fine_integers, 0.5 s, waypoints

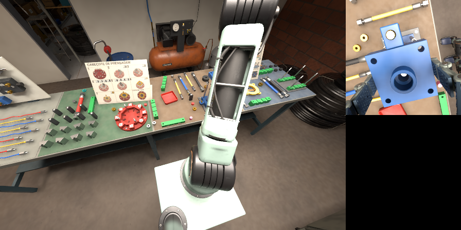R 505 -318 258, 0 -1 -100, -100 1 0, 95. Base. Camera -10 116 701, 56 -15 -82, -26 -97 0
50525,-31803,25812,22118,-22269,71,9547,0,0,0

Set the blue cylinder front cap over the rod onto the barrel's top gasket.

50479,-31715,21742,22109,-22263,61,8399,4,-6,0
